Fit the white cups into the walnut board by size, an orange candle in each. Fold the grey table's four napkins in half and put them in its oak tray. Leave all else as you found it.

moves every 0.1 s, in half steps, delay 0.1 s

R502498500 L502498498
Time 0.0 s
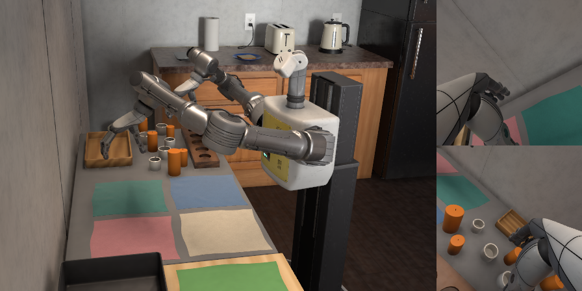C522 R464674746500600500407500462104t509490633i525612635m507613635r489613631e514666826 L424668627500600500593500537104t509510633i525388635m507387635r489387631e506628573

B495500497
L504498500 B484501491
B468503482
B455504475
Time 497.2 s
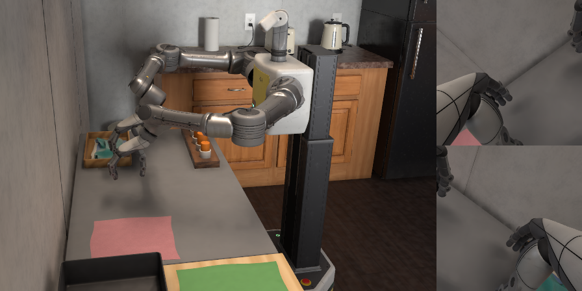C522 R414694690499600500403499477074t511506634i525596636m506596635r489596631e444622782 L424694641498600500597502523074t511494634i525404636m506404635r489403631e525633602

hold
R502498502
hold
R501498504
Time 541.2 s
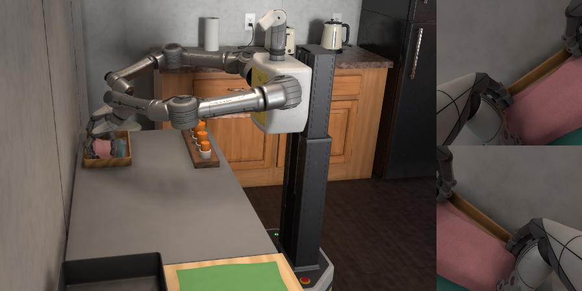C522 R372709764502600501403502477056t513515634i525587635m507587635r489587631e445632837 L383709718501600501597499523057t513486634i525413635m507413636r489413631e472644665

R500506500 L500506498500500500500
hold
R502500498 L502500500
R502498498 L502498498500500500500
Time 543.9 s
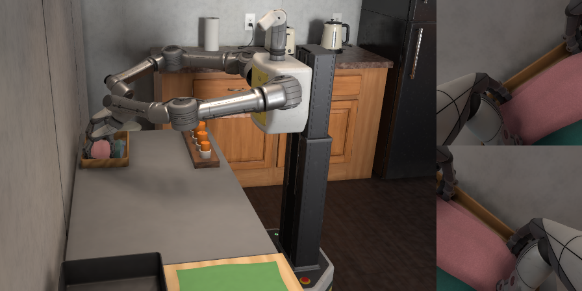C522 R371712764501600500403501477058t513515634i525588635m506589636r489587631e445634837 L382712718502600501597498523072t513486634i525401635m506395634r489413631e472646666

Ri500499500m500500499
hold
Rm501499500
hold
L504498501
Rm500499500
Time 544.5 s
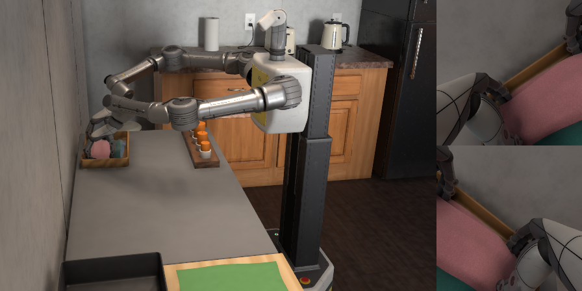C522 R371712764502600500403502477057t513515634i525587635m507588635r489587631e445634837 L382712718502600501597498523068t513486634i525401635m507402636r489413631e471646666

hold
Ri500500501
hold
hold
Ri500501500
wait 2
Rm499499500
Ri500508499m500508500r500507500
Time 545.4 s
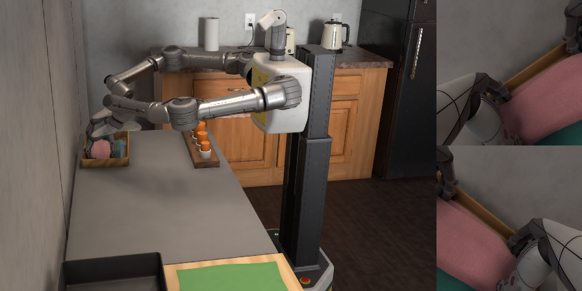C522 R371712764502600500403502477057t513515634i525587636m507587635r489587631e445634837 L382712718502600501597498523068t513486634i525401635m507403636r489413631e471646666

Ri500512499m500512500r500511500
R502498498m500514500
Rm500516499
Rm500516499
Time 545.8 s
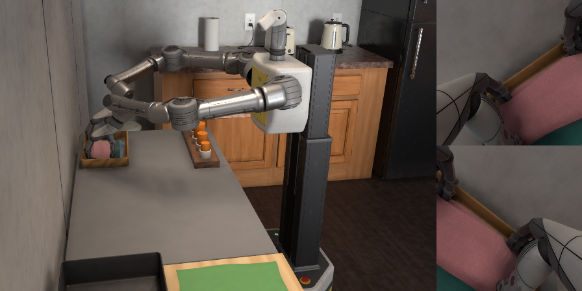C522 R371712764502600501403502477067t513515634i525598635m506597636r489598631e445634837 L382712719502600501597498523068t513486634i525401635m507403636r489413631e471646666

Rm500515498
Rm500509499 L502498500
Rm500499499
Rm500496500
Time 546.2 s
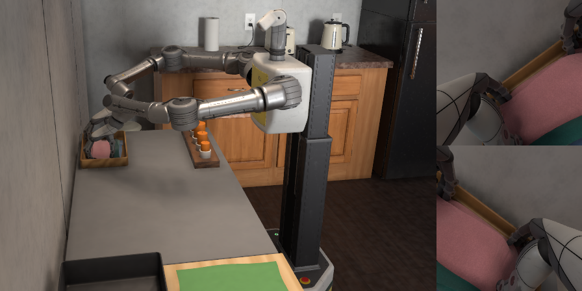C522 R371712764502600501403502477074t513515634i525599635m507610634r489598631e445634836 L382712719502600501597498523068t513486634i525401635m507402636r489413631e471646667

Rm500497500
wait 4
R504498501
hold
hold
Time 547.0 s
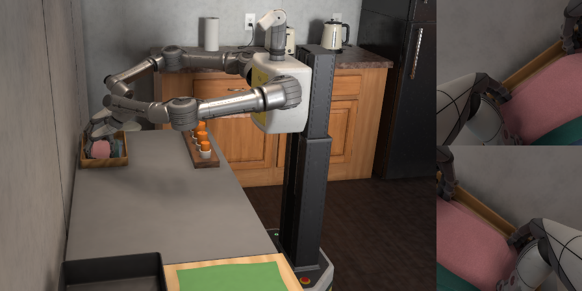C522 R371712764502600500403502477072t513515634i525599635m507606634r489598631e445634837 L382712719502600501597498523068t513486634i525401635m507403636r489413631e471646667

hold
R502494498 L504494497
R502490498 L504490497
R504484499 L504484499
R504478499 L502478500
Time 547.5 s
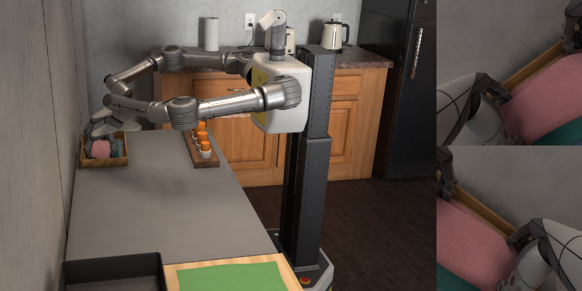C522 R371712764502600500403502477072t513515634i525599635m507606634r489598631e445633837 L382712718502600501597498523068t513486634i525401635m507403636r489413631e471646666

R502470500 L502472500
R502464498 L504466497
R504464497 L504464497
R506464499 L504464499
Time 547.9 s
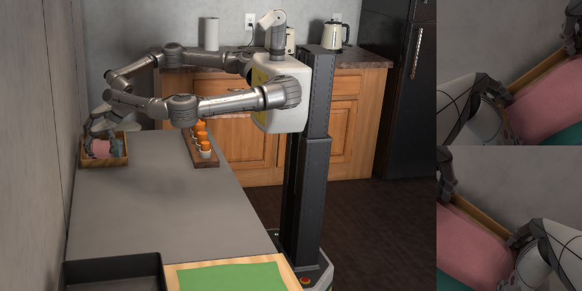C522 R371705764502600500403502477072t513515634i525599635m507606634r489598631e445631837 L382706718502600501597498523068t513486634i525401635m507403636r489413631e471643665

R506464501 L506464501
R508462501 L510462500
R510464500 L512464500
R512464500 L512466500500502502500e501492494
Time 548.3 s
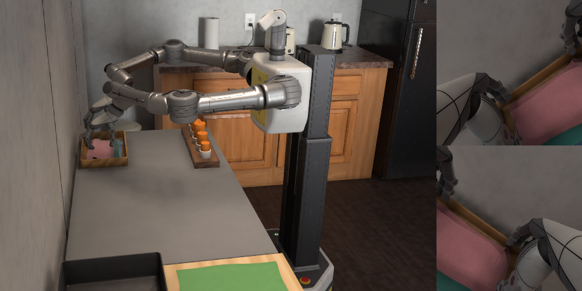C522 R372698764502600500403502477072t513515634i525599635m507606634r489598631e446627839 L383698718502600501597498523068t513486634i525401635m507403636r489413631e471639664

R514464499500500502500e503482504 L513466502e499494496
R514466501e502478502 L512466500
R513470502e502484502 L512468500498500500500
R510478500500500500500 L510478500
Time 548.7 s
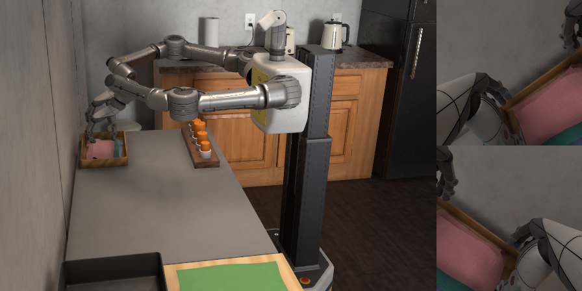C522 R374691765501600501403501477072t513515634i525599635m507606634r489598631e447622841 L385692719501600501597499522068t513486634i525401635m507403636r489413631e472636662

R506484501 L508484501
R504488499 L504488501500500502500
hold
R504496499
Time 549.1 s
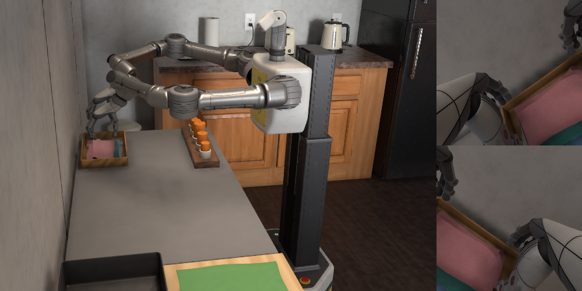C522 R375689765501600500403501477072t513515634i525599635m507606634r489598631e447620842 L386689719500600500597500522068t513486634i525401635m507403636r489413631e472634661

L504498497
hold
Rt498491500i500498500m500491501r500499500 Lt499508499i500503500m500502499r500491500
R508494501t498487500i500501500m500494501r500503500 L508494499t498511499i500499500m500498499r500487500
R513490504t498485500i500505501m500500501r500506500 L514490498t498513499i500496500m500494499r500486500
R522484508t498488499i500509500m500507500r500510500 L524486496t498512500i500491500m500490500r500488500
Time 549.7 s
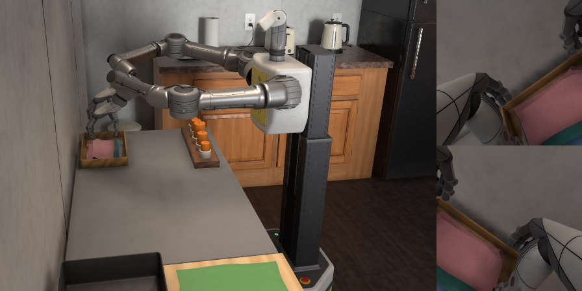C522 R375689765501600500403501477076t511507634i525598635m507600635r489598631e448620842 L386689719500600500597500522073t512492634i525402635m507403635r489405631e472634661

R529480513t499491500i500508500m500508500r500508500 L533482494t498510500i500491500m500490500r500490500
R538476518 L544476494m500494500r500494500
R544472520 L552470493
R549468524500500500500 L557468492
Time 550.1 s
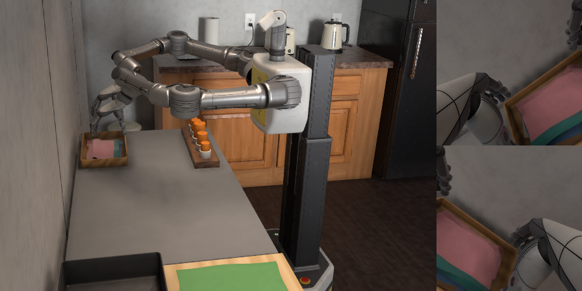C522 R380685768500600500403500477099t509494634i525609635m507608635r488608632e450617847 L392685718499600500597501522098t509506634i525391635m507392635r489391632e474631656

R552466527 L559466491
R552464527500500500500 L559466491
R552464527 L561466491502498498500
R553466525 L561466491
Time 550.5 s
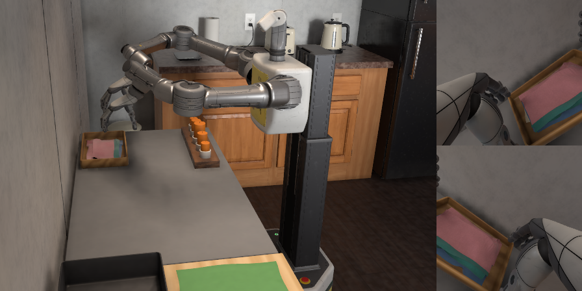C522 R390679774500600500403500477099t509494634i525609635m507609635r488609632e456613856 L404679717499600500597501522099t509506634i525391635m507391635r489391632e477627649

R553466525 L561464491
R552466527 L559464491e514488477
R552466527 L562466493
R549466526500500500500 L558468494
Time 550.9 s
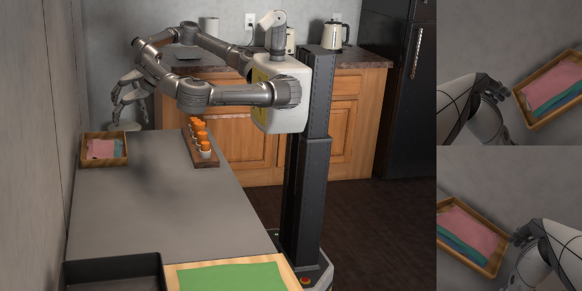C522 R401672780499600500403499477099t509494634i525609635m507609635r488609632e463608864 L416672715499600501597501523099t509506634i525391635m507391635r489391632e481622642

R547468522 L553470492
R540474519 L546474494
R533480514 L537480493
R522486510 L528486495
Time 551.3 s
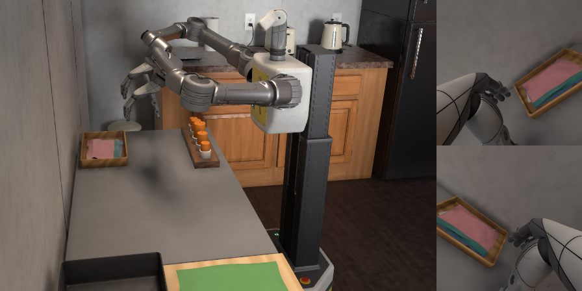C522 R409666784499600500403499477099t509494634i525609635m507609635r488609632e470605871 L426666714499600501597500523099t509506634i525391635m507391635r489391632e484619638

R515488505 L518490497
L509494496
R504496499
hold
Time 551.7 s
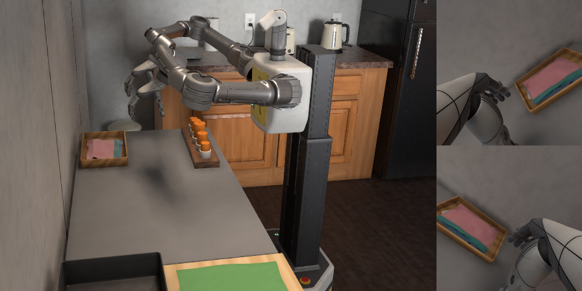C522 R413664787499600500403499477099t509494634i525609635m507609635r488609632e473604873 L431664714500600501597500523099t509506634i525391635m507391635r489391632e486617637

L502498500
hold
hold
hold
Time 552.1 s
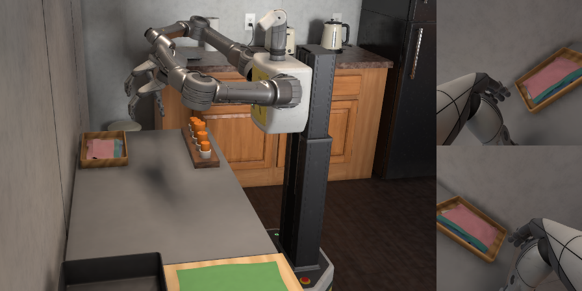C522 R413664787500600500403500477099t509494634i525609635m507609635r488609632e473604873 L431664714500600501597500523099t509506634i525391635m507391635r489391632e486617637

hold
hold
hold
hold
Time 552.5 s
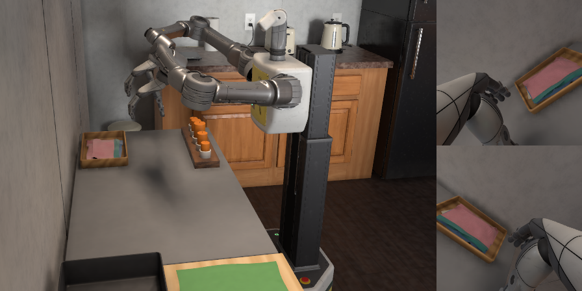C522 R413664787500600500403500477099t509494634i525609635m507609635r488609632e473604873 L431664714500600501597500523099t509506634i525391635m507391635r489391632e486617637

hold
hold
hold
hold
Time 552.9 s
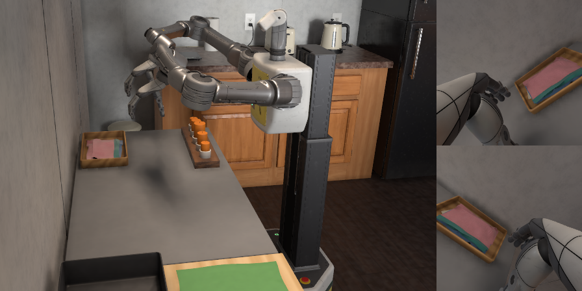C522 R413664787500600500403500477099t509494634i525609635m507609635r488609632e473604873 L431664714500600501597500523099t509506634i525391635m507391635r489391632e486617637

done
